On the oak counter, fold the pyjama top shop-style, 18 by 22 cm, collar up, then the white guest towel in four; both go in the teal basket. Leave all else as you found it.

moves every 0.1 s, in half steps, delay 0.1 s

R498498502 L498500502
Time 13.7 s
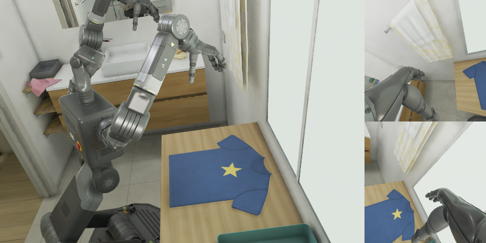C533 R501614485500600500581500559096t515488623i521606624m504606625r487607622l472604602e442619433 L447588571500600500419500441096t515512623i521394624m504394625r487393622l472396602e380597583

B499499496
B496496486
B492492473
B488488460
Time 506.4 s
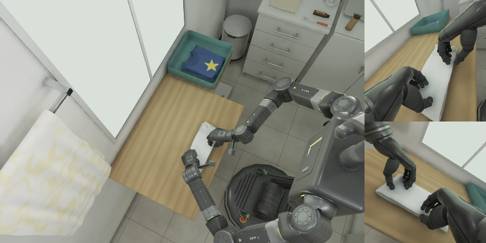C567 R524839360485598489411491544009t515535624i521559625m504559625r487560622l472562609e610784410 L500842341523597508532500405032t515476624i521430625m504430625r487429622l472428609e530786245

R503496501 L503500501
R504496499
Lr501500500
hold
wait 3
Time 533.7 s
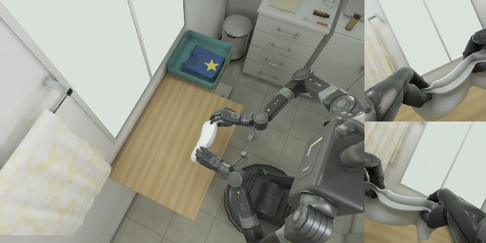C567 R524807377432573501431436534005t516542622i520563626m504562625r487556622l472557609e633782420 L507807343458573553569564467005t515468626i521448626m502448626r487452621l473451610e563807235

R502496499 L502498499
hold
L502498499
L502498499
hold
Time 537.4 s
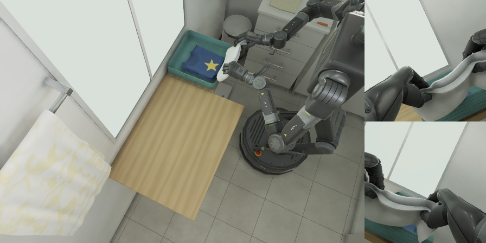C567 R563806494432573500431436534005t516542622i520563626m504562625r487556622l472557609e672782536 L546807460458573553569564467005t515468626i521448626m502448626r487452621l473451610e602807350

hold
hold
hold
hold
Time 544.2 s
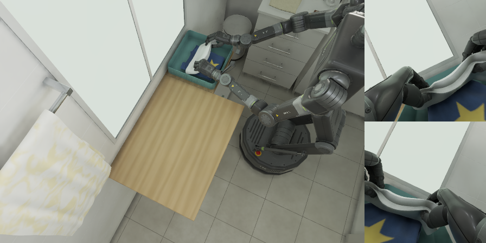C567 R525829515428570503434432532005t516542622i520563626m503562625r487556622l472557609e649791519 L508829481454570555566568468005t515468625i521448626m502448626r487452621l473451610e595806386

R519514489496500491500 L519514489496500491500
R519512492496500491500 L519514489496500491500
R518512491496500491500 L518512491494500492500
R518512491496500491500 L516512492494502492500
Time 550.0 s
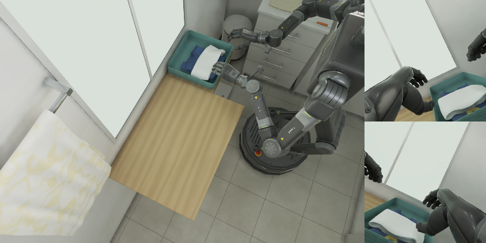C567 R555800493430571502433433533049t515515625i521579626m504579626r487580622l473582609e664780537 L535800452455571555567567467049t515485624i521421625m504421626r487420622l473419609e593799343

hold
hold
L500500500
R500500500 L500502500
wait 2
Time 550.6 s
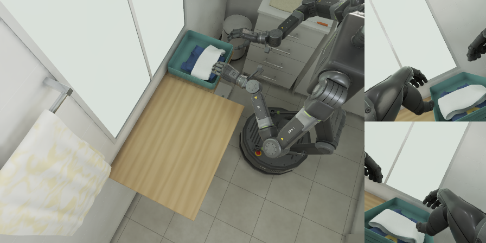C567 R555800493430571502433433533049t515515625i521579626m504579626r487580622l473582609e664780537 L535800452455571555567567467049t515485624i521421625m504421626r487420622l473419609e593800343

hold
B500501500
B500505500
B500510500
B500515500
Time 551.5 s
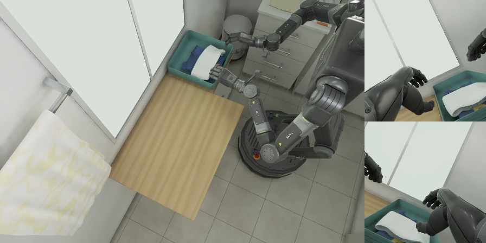C567 R551800485430571502433433533049t515515625i521579626m504579626r487580622l473582609e660780529 L531800444455571554567567467049t515485624i521421625m504421626r487420622l473419609e589800335

B500539501
B500543500
B500547500
L499498498 B499550500
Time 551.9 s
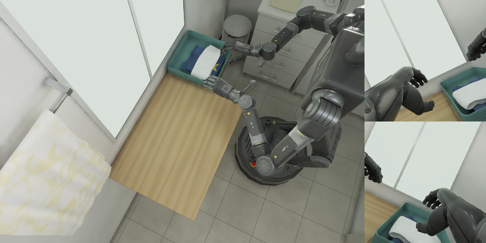C567 R543800470430571502433433533049t515515625i521579626m504579626r487580622l473582609e652780514 L523800430455571554567567467049t515485624i521421625m504421626r487420622l473419609e581800320

B499554501
B500558501
B500561500
B499563500
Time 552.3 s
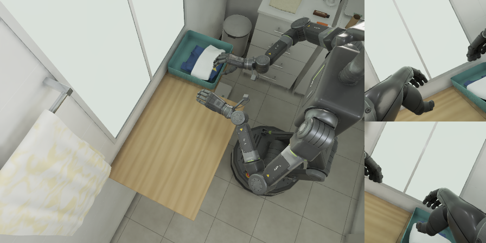C567 R532800450430571502433433533049t515515625i521579626m504579626r487580622l473582609e641780493 L513800409455571554567567468049t515485624i521421625m504421626r487420622l473419609e571800300

B499565500
B500566501
B500567501
B499569501
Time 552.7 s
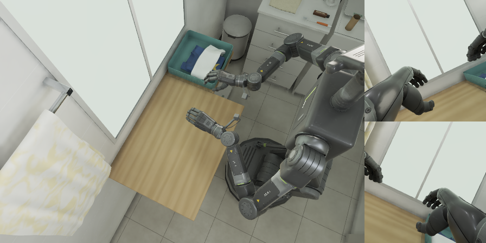C567 R519800424430571502433433533049t515515625i521579626m504579626r487580622l473582609e628780469 L499800384455571554567567468049t515485624i521421625m504421626r487420622l473419609e558800275

B499569500
B499569500
B499569500
B500568501
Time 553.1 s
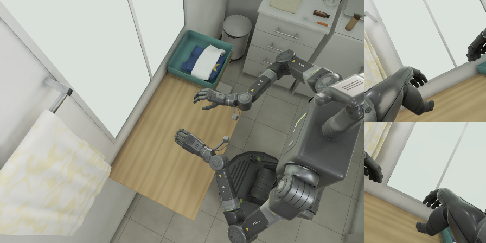C567 R505800398430571502433433533049t515515625i521579626m504579626r487580622l473582609e614780442 L485800357455571554567567468049t515485624i521421625m504421626r487420622l473419609e544800248

B500566501
R501500502 B499566501
B499564500
B500561500
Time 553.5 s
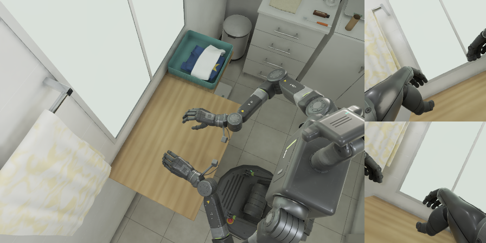C567 R491800371430571502433433533049t515515625i521579626m504579626r487580622l473582609e600780416 L471800331455571554567567468049t515485624i521421625m504421626r487420622l473419609e530800222

B500560500
B499557501
B499554501
B500549500
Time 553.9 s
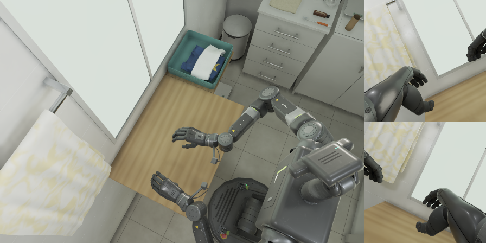C567 R479800348430571501433433533049t515515625i521579626m504579626r487580622l473582609e588780392 L459800307455571554567567468049t515485624i521421625m504421626r487420622l473419609e518800199

B500545500
B499542500
B499538500
B500533500
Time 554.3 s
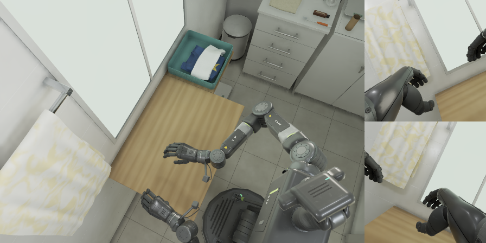C567 R469800330430571501433433533049t515515625i521579626m504579626r487580622l473582609e579780375 L450800289455571554567567468049t515485624i521421625m504421626r487420622l473419609e509800181

B500528501
B500524501
B500518500
B500513500
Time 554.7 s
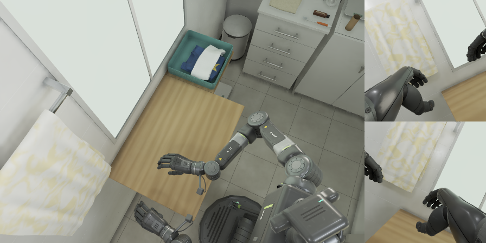C567 R463800318430571501433433532049t515515625i521579626m504579626r487580622l473582609e573780363 L444800277455571554567567468049t515485624i521421625m504421626r487420622l473419609e503800169

B500508500
hold
hold
hold
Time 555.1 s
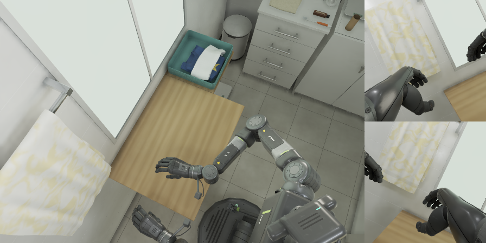C567 R461800315430571501433433533049t515515625i521579626m504579626r487580622l473582609e571780360 L442800274455571554567567468049t515485624i521421625m504421626r487420622l473419609e501800166

R492490513494498499500t500501500i500499500m500499500r500498500l500498500
R480482521489494498500
R471478529484494498500t500506499i500497499m500498499l500498500
R471476532482494498500t500502500i500498500m500498500r500498500
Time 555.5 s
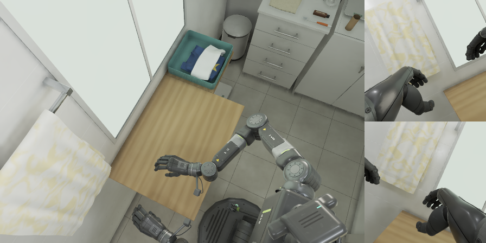C567 R460799317430572497432435534048t515515625i521578626m504578626r487578622l473580609e571778361 L443800274455571554567567468049t515485624i521421625m504421626r487420622l473419609e502800166

R467474534480492499500t500504500i500498500m500498500l500499500
R465472533480492499500t500500501m500498500r500498500l500499500
R463472534477494498500t500504500i500498500l500498500e487466516
R461470536474494498500t500500499i499500500
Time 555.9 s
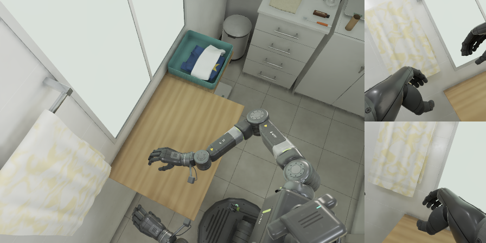C567 R453794323432571484429441539041t515519625i521576625m504576625r487576622l473579609e570773364 L442800274455571554567567468049t515485624i521421625m504421626r487420622l473419609e502800166

R458468535473494499500t500500499i500499500m500499500r500499500l500498500
R456470532473494499500t500499500i500499500m500498500r500498500
R453470531473494499500
R453470531471496500500t500501500i500498500l500498500
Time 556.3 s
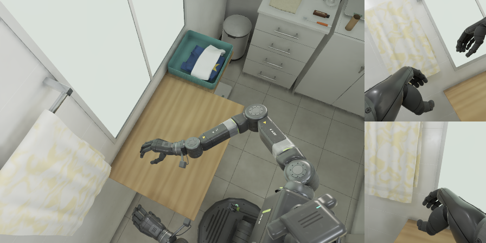C567 R444788330434567467427450546040t515520624i521574625m504574625r487575622l473577609e566766366 L442800274455571554567567468049t515485624i521421625m504421626r487420622l473419609e502800166

R454472528469496501500t500504500i500498500m500499500
R453472527467498501500t500502500m500499500r500499500
R453474524468500499500t500503500i500498500m500499500
R454476521469500501500t500500501i500499500m500499500r500498500l500499500
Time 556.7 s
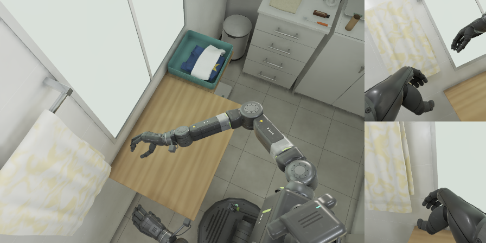C567 R434782336435558451425461554035t515522624i521572625m504573625r487574622l473575609e559760366 L442800274455571554567567468049t515485624i521421625m504421626r487420622l473419609e502800166

R453476517471500503500t500504500i500498500
R454476514469502504500t500501500i500499500m500498500r500498500l500498500
R453478510469504504500t500500499
R456482506471504503500t500499500i500499500m500498500r500499500l500498500
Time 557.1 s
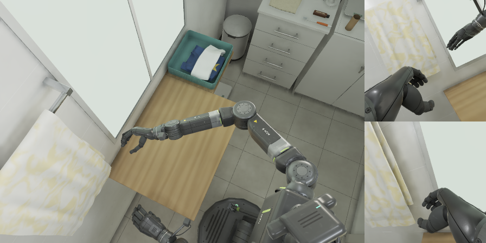C567 R423777339434544439426473561031t515525625i521570625m504571625r487572622l473574609e550755364 L442800274455571554567567468049t515485624i521421625m504421626r487420622l473419609e502800166

R458480502471506503500r500499500
R460482501473506503500t500501500i500499500m500499500r500499500l500498500
R462484497473506503500t500504499i500498500m500499500r500499500
R463486496476506504500t500502500m500499500r500498500
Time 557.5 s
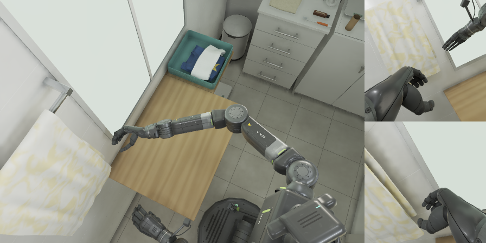C567 R414773340431529434428485568031t515524624i521569625m504570625r487570622l473572609e541753359 L442800274455571554567567468049t515485624i521421625m504421626r487420622l473419609e502800166

R465488495478506503500t500503500
R467488493481506503500t500500501i500499500m500498500l499499500
R471488493482506502500t500503500i500498500m500499500
R477492491483506504500t500499500i500499500
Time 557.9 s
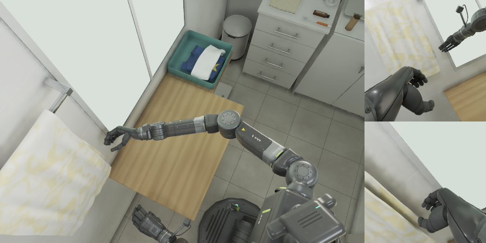C567 R406770339428517433431495572026t515527624i521568625m504568625r487568622l473571609e534753353 L442800274455571554567567468049t515485624i521421625m504421626r487420622l473419609e502800166

R488494496489504502500t500499500l500499500
R497498499i500501500
hold
hold
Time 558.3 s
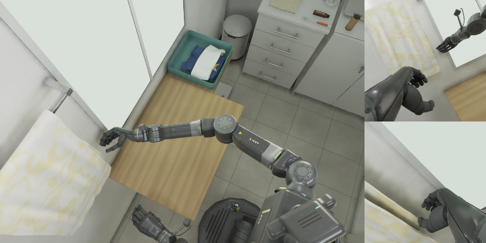C567 R402769338426510433433500574026t515526624i521567625m504568625r487568622l472570609e531754349 L442800274455571554567567468049t515485624i521421625m504421626r487420622l473419609e502800166

hold
hold
R503496498
hold
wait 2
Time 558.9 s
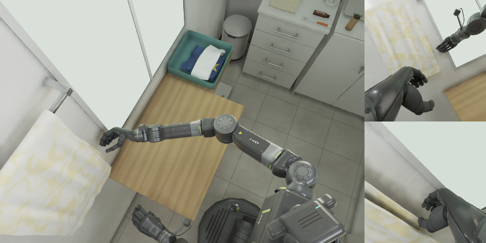C567 R402769338426511433433500574026t515526624i521567625m504568625r487568622l472570609e531754349 L442800274455571554567567468049t515485624i521421625m504421626r487420622l473419609e502800166

R499498491t500502500r500498500l500498500
R493498486t500508498i500497499m500498499r500496500l500496500
R489498481501502502500t500504500i500496500m500496500r500496500
R491498482t500507498i500496499m500498499r500496500l500496500
R489500481t500498501i500501501m500500501r500498500l500498500
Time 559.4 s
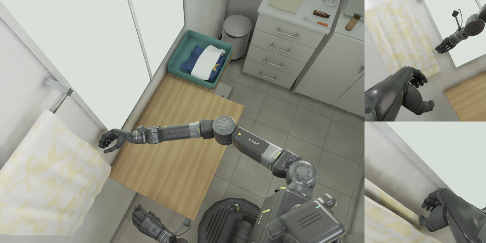C567 R401769336426510434433500575019t515532624i521565625m504566625r487565622l472567609e529755347 L442800274455571554567567468049t515485624i521421625m504421626r487420622l473419609e502800166

R489496483t500499500i500501500
R489496481t501509498i500495499m500497500
R491496482t500500501i500498500m500498500
R491498482t500503500i500499500r500497500l500497500
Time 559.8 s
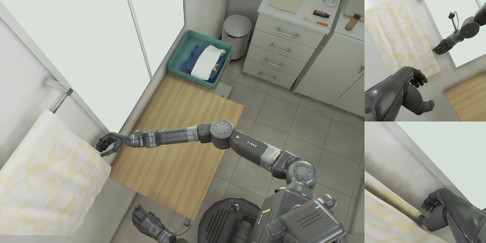C567 R398769332426510434434500575016t515533623i521563625m504565625r487563622l472565609e527756343 L442800274455571554567567468049t515485624i521421625m504421626r487420622l473419609e502800166

R491498482t501510497i500495499m500496499r500496500l500496500
R492496481t500497500i500500501m500498500r501500500l500501500
R494496480i500501501r500502500l500502500
R493498483
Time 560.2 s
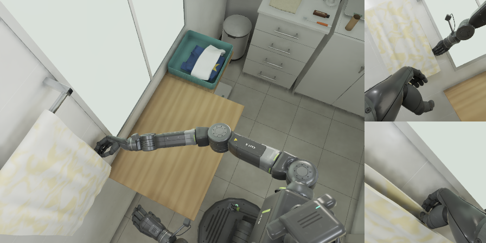C567 R395769328426510434434499575005t516540622i521559625m504561625r488560622l472562609e524756340 L442800274455571554567567468049t515485624i521421625m504421626r487420622l473419609e502800166

R494498484
R498496487
R501498494
R503498498
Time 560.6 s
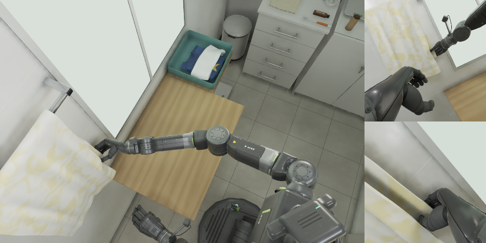C567 R394769325426510434434499575015t515532624i521562626m504562625r487562622l472564609e523757337 L442800274455571554567567468049t515485624i521421625m504421626r487420622l473419609e502800166

hold
hold
Rt500502501i500497500m500497500r500497500l500497500
Rt500502500m500499500r500494500l500494500
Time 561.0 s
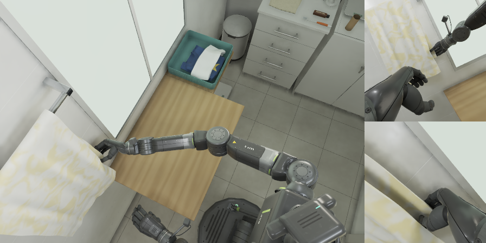C567 R394769325426510434434499575015t515532624i521562626m504562625r487562622l472564609e523757337 L442800274455571554567567468049t515485624i521421625m504421626r487420622l473419609e502800166

Rt501511497i500493498m500497499r500493500l500494500
Rt500503499i500498499m500499500r500498500l500499500
Rt500507498i500496499m500498499r500497500l500497500
R504496499t499496502i500501501m500499501r500497500
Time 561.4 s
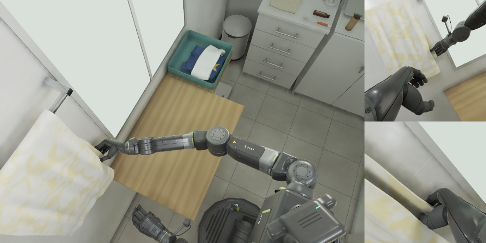C567 R394769325426510434434500575004t516538623i521556624m504559625r487556622l472558609e523757337 L442800274455571554567567468049t515485624i521421625m504421626r487420622l473419609e502800166

R506496498t499500502i500498501m500496501r500494500l500494500
Rt499501501i500497500r500494500l500494500
R504498499t500505500i500495500m500494500r500494500l500494500
Rt500506500i500495500m500494500
